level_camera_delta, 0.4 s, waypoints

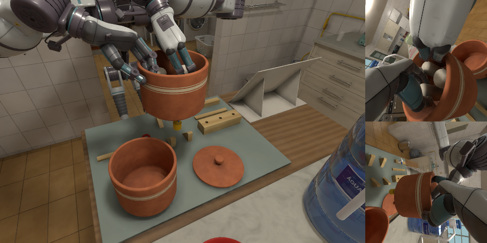R -96 248 475, 58 69 -43, 64 -6 77, 2, tips 23 49 152, 30 72 153, 6 72 157. L 1 278 572, 34 93 15, -41 0 91, 39, tips 22 -29 153, 32 -87 154, 6 -91 155. Base. Camera 656, 1 64 77, 100 -2 0

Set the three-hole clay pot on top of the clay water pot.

R497496500500500499498t503526488i500486494m501482491 L500497502501500499485t498471491i498518495m501515495 B507505487
